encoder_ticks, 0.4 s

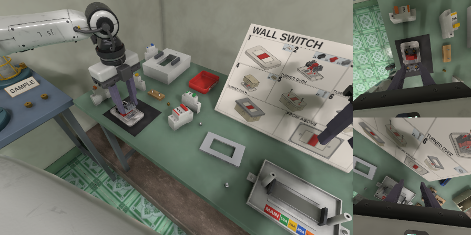R joints 113 39 -112 88 -72 84 29, 513 -222 122, 0 0 -100, 27 -96 0, 58. L joints 97 68 -97 105 -87 89 -66, 438 355 66, 0 0 -100, 97 -23 0, 43. Torso joints 338. Base. Head 25 48. Camera 141 34 456, 60 29 -74, 43 -90 0
3333,2487,778,3047,1228,3004,2382,58,3157,2817,944,3239,1055,3060,1292,43,338,0,0,2048,2336,2594

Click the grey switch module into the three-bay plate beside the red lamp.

3333,2486,778,3046,1228,3005,2382,58,3143,2816,940,3237,1046,3045,1287,33,338,0,0,2048,2334,2594
